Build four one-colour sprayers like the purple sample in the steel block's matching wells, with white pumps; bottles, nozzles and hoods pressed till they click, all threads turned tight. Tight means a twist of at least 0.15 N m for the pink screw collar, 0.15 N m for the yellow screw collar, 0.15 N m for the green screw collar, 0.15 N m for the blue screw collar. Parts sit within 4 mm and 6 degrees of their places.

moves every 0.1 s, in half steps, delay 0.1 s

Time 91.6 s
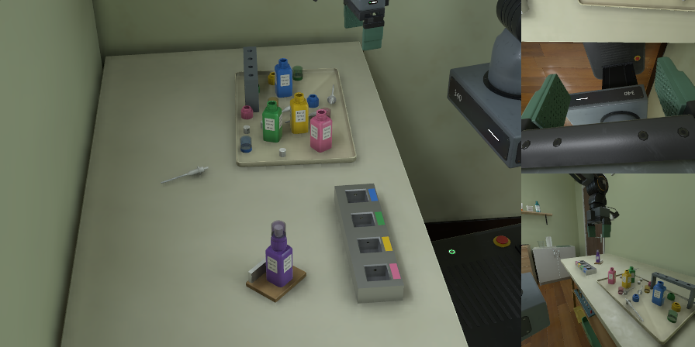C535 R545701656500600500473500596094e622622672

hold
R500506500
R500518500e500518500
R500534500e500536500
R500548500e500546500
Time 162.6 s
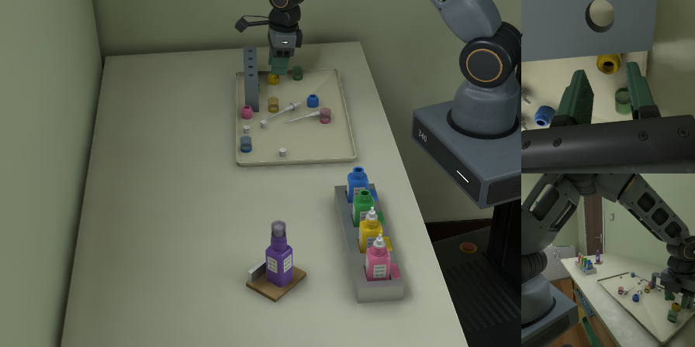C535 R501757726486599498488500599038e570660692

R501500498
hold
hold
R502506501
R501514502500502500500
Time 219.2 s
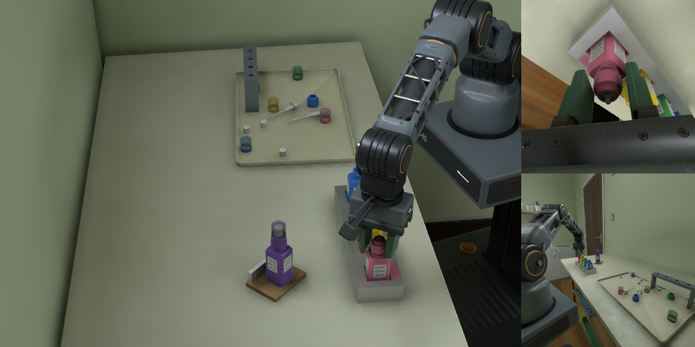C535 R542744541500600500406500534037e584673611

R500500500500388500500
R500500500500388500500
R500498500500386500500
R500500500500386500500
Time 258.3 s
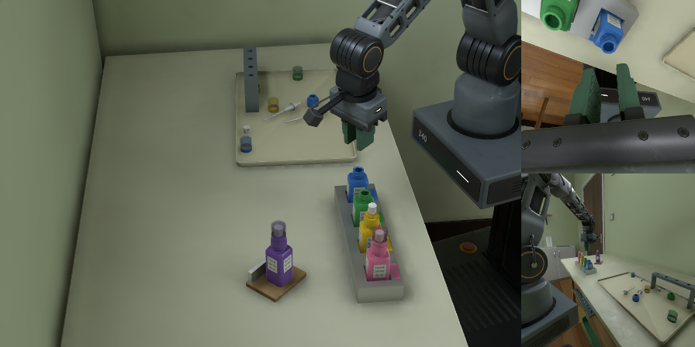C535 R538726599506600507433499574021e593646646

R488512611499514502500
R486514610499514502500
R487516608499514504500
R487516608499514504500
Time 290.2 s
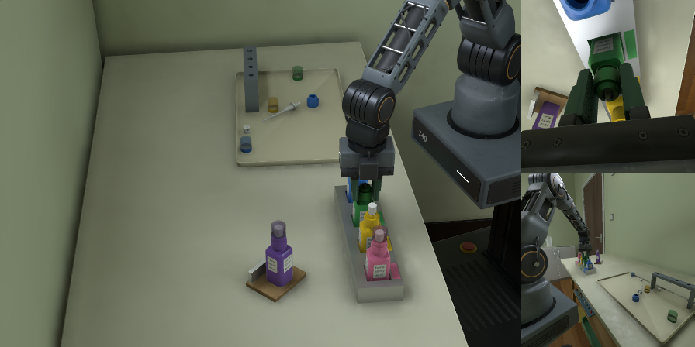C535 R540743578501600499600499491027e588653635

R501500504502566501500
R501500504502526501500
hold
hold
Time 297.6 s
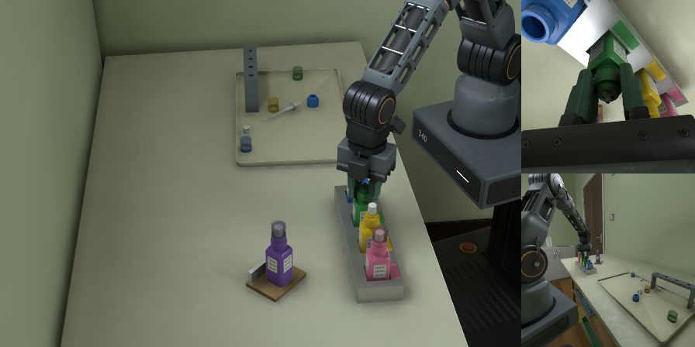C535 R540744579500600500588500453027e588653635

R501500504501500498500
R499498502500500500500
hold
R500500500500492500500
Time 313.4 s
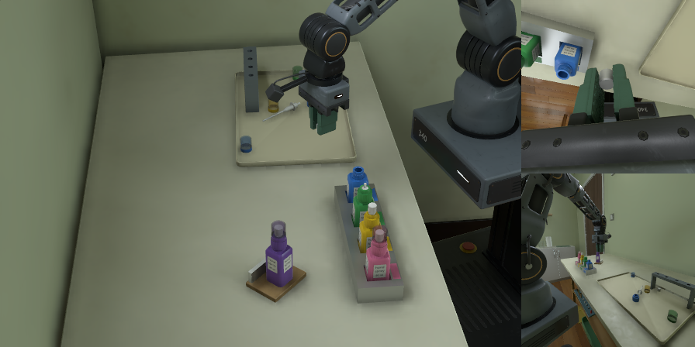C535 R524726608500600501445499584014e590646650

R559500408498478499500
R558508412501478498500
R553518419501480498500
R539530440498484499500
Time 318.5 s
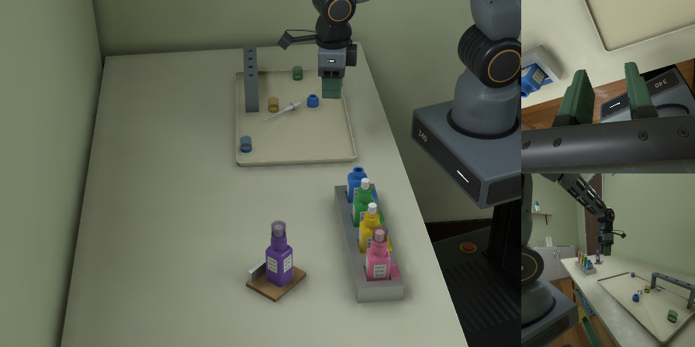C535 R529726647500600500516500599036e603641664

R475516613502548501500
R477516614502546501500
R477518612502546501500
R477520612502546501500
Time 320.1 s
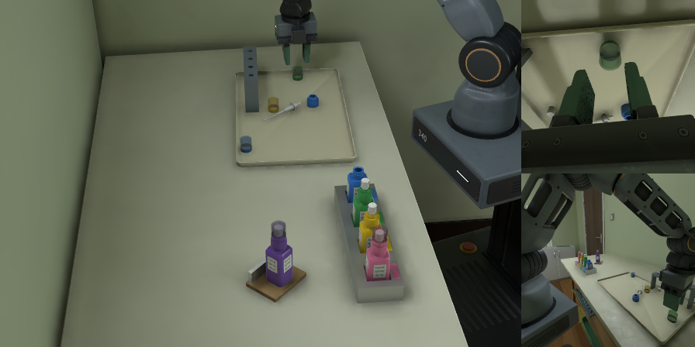C535 R513754729500600500599500513036e573657692

hold
R498500499500500500500
hold
hold
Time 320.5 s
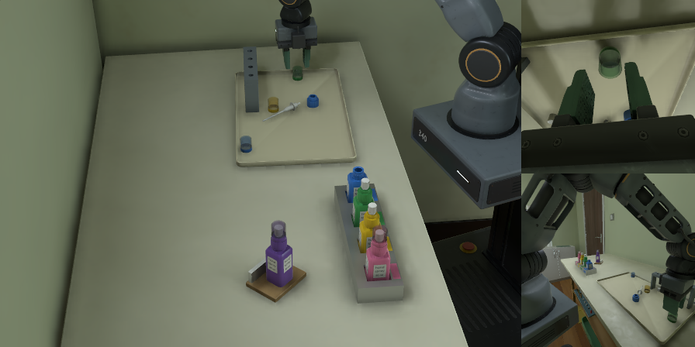C535 R513756729500600500599500512036e572658692

R504506501
R506514500
R504524499
R501528498
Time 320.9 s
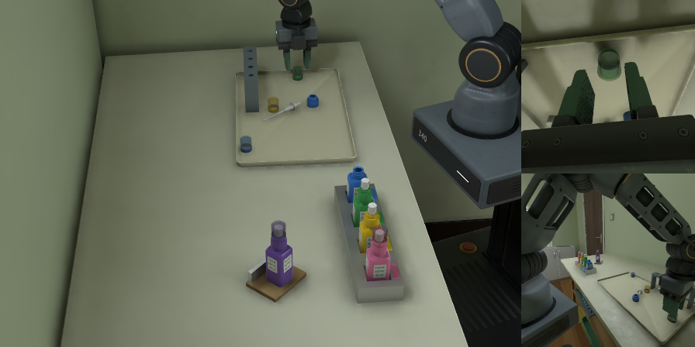C535 R514757729501600500599499512036e572658693

R501528498
R500524500
R502514501
hold
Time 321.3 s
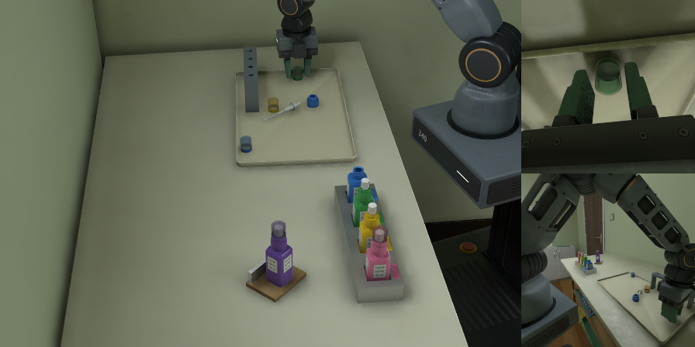C535 R514763729501600500599499512036e570661694

hold
R500500500499502502464
hold
R500500500500500500500
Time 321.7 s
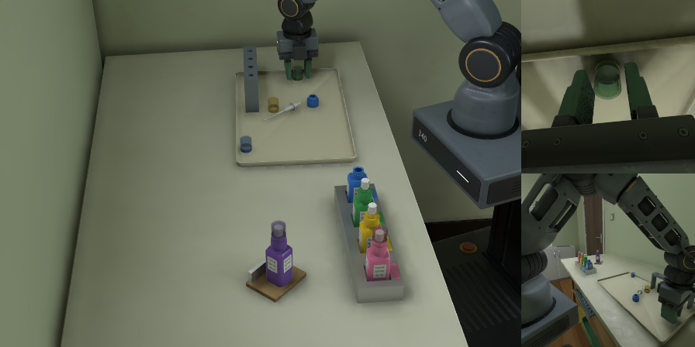C535 R514764729500600500599500511036e570661694

hold
hold
hold
hold
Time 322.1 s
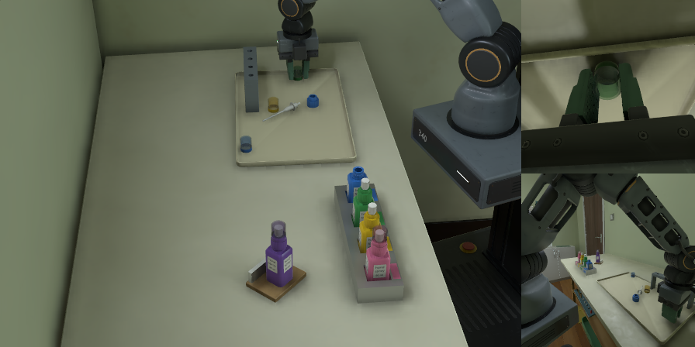C535 R514764729500600500599500511025e570661694

hold
R499474498500494500500
R501446490500486500500
R507424469500474500500
R512420443500462500500
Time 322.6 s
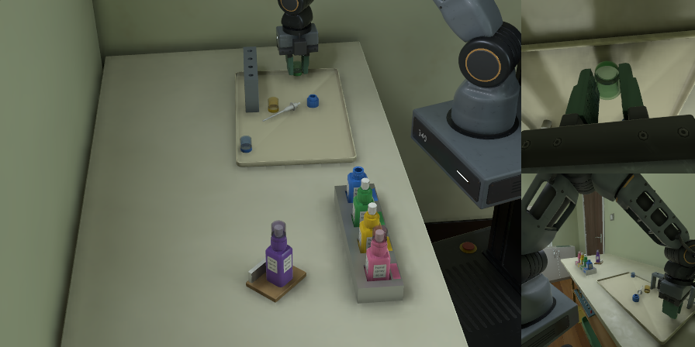C535 R514758728500600500599500516025e572658692

R516426421500456500500
R519436408499456498500
R519448401499456498500
R520454398498454499500
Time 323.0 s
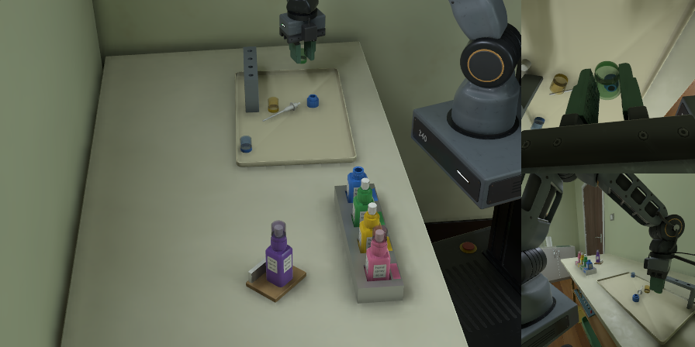C535 R517743713500600500590500544025e582649682

R521460394498454499500
R522464392498454499500
R520470389500454500500
R522472390500456500500
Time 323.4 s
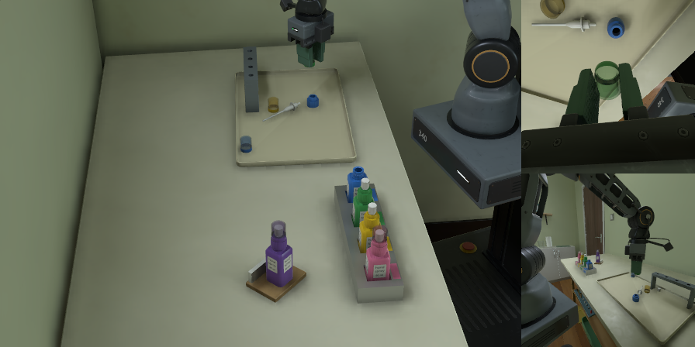C535 R521734691500600500571500571025e593644672

R523474388499456498500
R520476389499454498500
R521480387498454499500
R521482387498454499500
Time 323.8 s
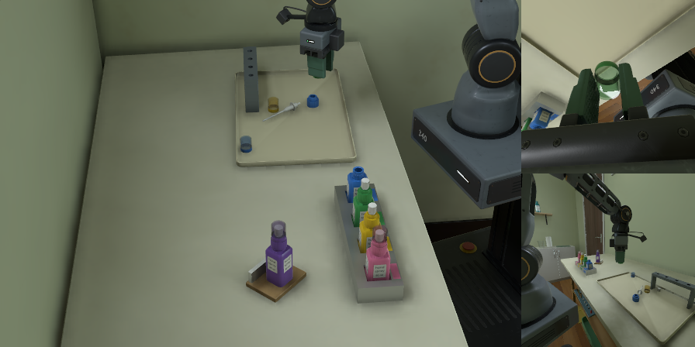C535 R525729668500600501544499590025e601642667

R523482388498454499500
R521484387498454499500
R521486386498456499500
R521488386499456498500
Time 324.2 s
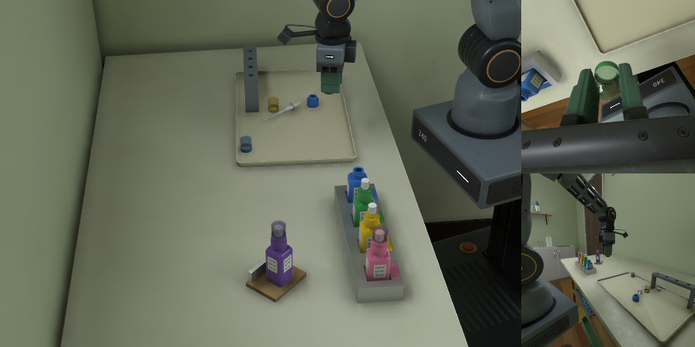C535 R529725644500600500512500599025e604641664

R521492386498454499500
R521494386498454499500
R523494386498454499500
R523496386500456500500
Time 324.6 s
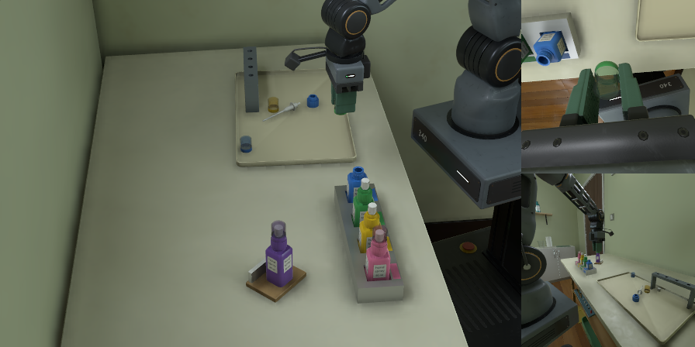C535 R533723621500600500479500598025e602642659

R521500386500456500500
R521506386498454499500
R521512387498454499500
R521518394498458499500
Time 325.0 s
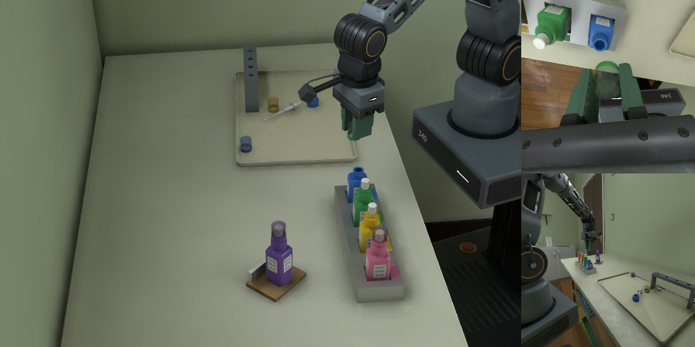C535 R538722597500600501449499586025e597645650

R516530421498466499500
R509538451498476499500
R502526478498488499500
R500510492
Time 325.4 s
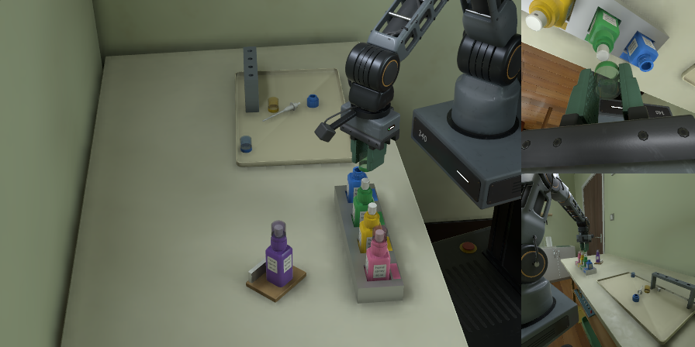C535 R541728580500600500429500571025e592649640

hold
R500500500500500500500
R500502500
R499506502
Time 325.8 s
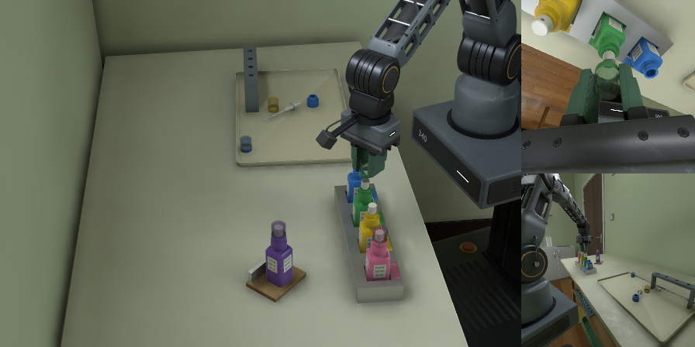C535 R541729579501600500428500569025e592649639

R497514503
R498524501
R500532500
R500536500
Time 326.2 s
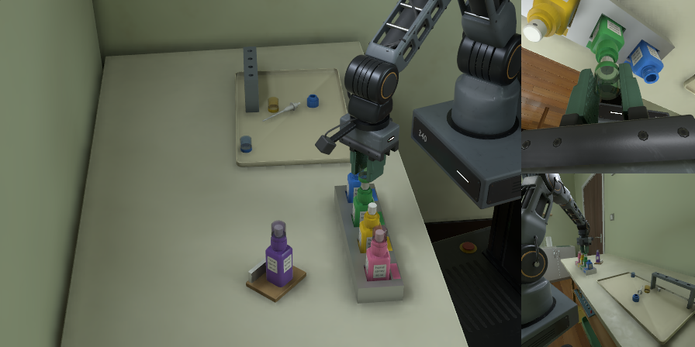C535 R541733580501600500428500569025e591650638

R500532500
R500520500
hold
hold
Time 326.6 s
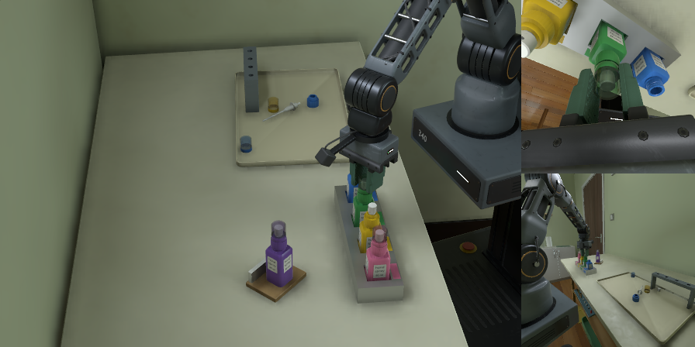C535 R541738579501600500428500569025e590651637

R500510500
R499520502
R499522502
hold
hold
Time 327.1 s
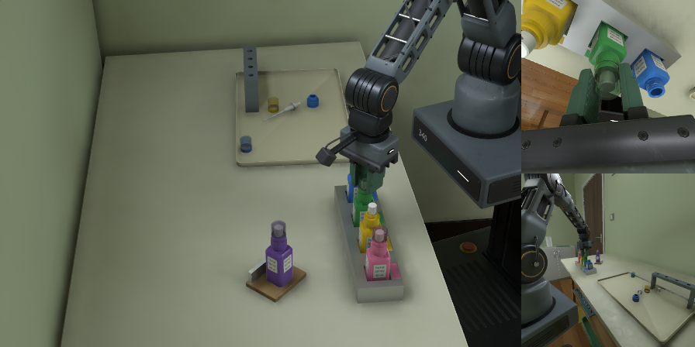C535 R541739580500600499428500569025e590651637

R500508500
R500500500
R502498501
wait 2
R500498500502500501512
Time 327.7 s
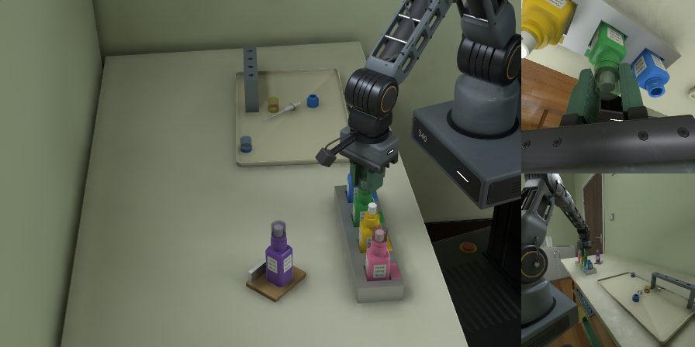C535 R541739580500600500428500569025e590651637

hold
hold
hold
hold
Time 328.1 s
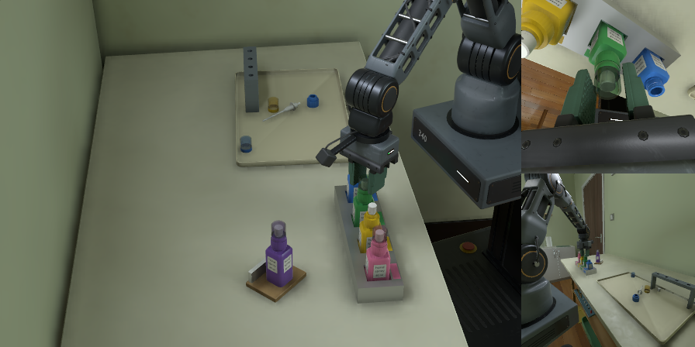C535 R541738579500600500428500569036e590651637

hold
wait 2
R500474500
R499448504
R492430523499508502500
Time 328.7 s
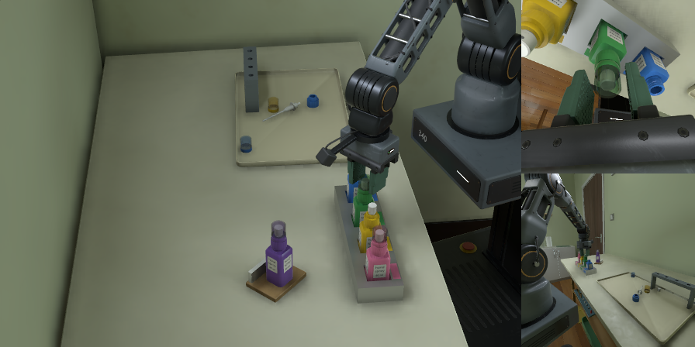C535 R541737579500600501428499569037e590651637

R483430545499518504500
R473448574498524506500
R468474595498528508500
R462492606498528508500
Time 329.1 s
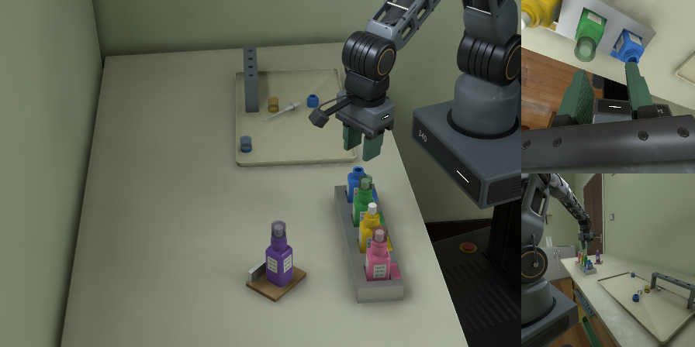C535 R538723588497600500436498577037e595646646

R462498608498528508500
R462502606500528508500
R462506606500528506500
R462510606500528506500
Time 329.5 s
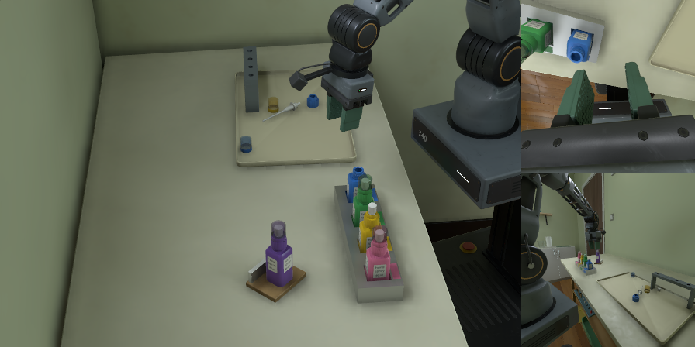C535 R530722611491600499453497588037e600643656

R460512607500528508500
R462516606500528508500
R462518606498528508500
R460522605498528508500
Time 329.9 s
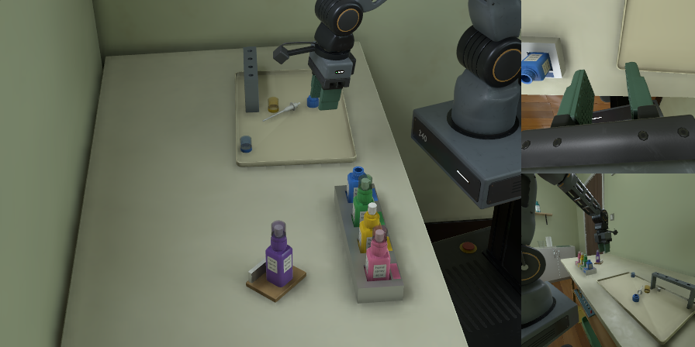C535 R523725633486599501472496596037e602642661

R460524605500530508500
R461528603500530508500
R461530603500528508500
R461534603500528508500
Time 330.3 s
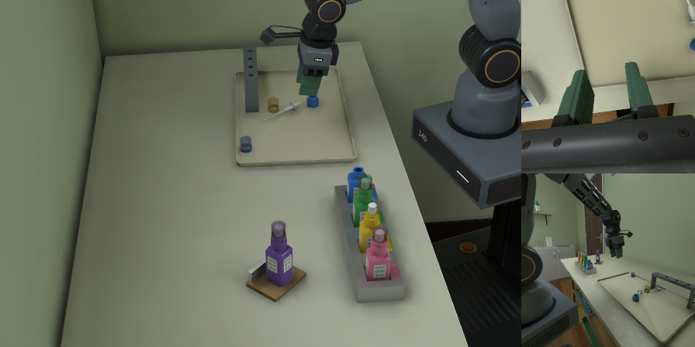C535 R515729655481598502493496600037e599642665

R460540601500528508500
R461546597500528508500
R462554593500528508500
R465566582500528508500
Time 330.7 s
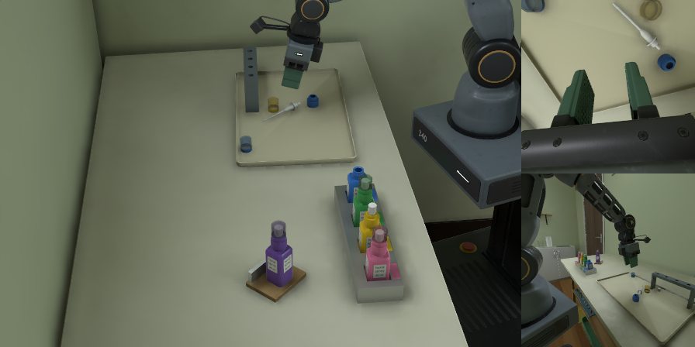C535 R508737676477597506514497599037e591644668

R468574570500526508500
R475570545500520508500
R483558522498514506500
R492536506499508502500
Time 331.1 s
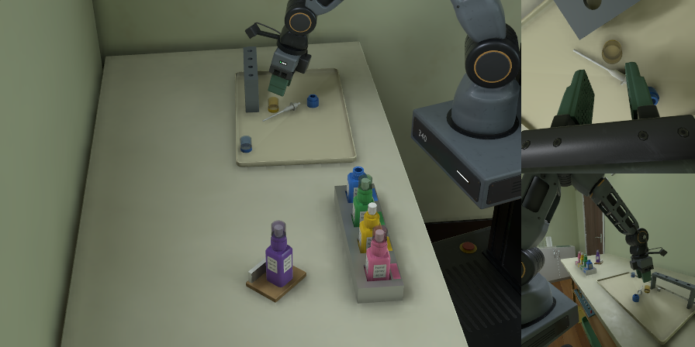C535 R502751691473596510532499595037e579650674

hold
hold
hold
R495506503
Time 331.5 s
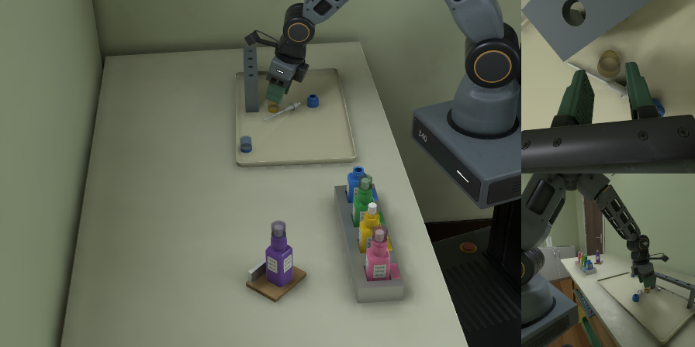C535 R501756692473596510535500594037e576651674

R490512506
R488518507
R490522506501500502500
R493524504
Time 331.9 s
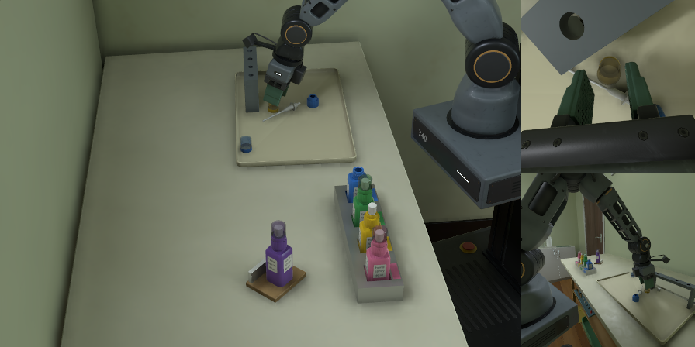C535 R499758693473596510535500594037e573653675

R493522502
R496514501
hold
hold
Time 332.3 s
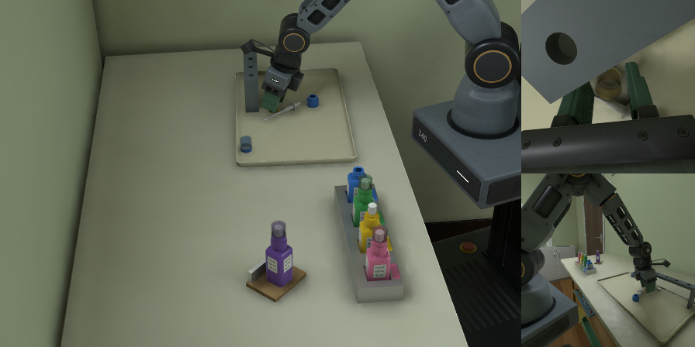C535 R498762693472595511535500594037e570655676

R500500500500500500463
hold
hold
hold
hold
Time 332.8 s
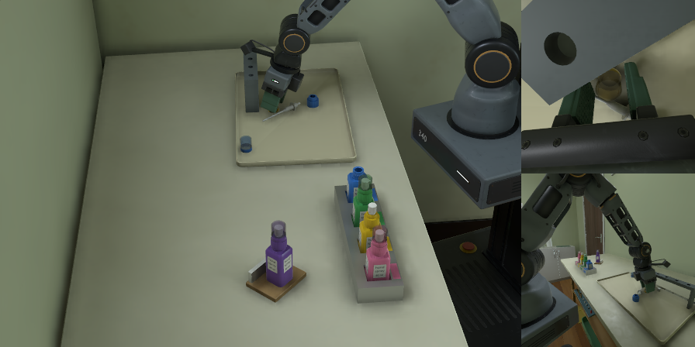C535 R498762693472595511535500594031e570655676

hold
hold
hold
R505474495500496500500
R511446489500490500500
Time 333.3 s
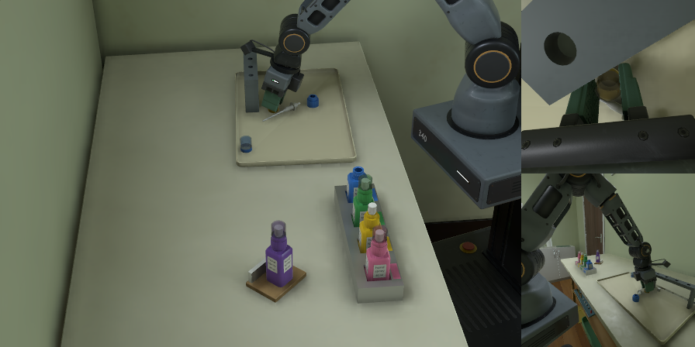C535 R498762693472595511535500594025e570655676

R521426469500484500500
R525422447498478499500
R531426426499472498500
R535436412501470498500
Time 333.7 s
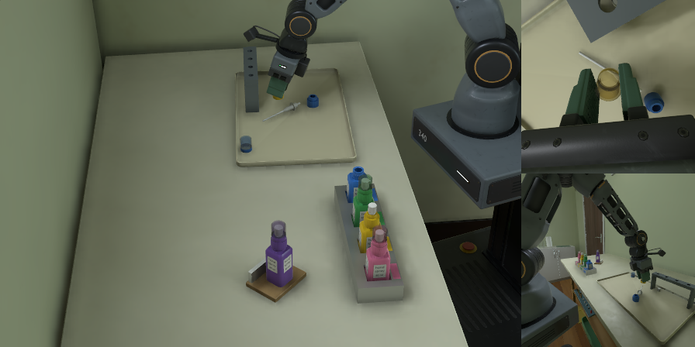C535 R501749687471595508525500597025e581648672

R535446404500472500500
R536454400498472499500
R537460398498472499500
R537464396498472499500
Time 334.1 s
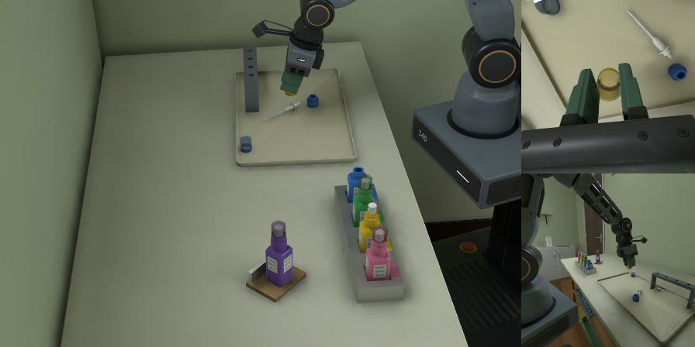C535 R508737668470595502504500600025e594643667

R538468394498472499500
R538472392499470498500
R536474392501470498500
R536476392500472500500
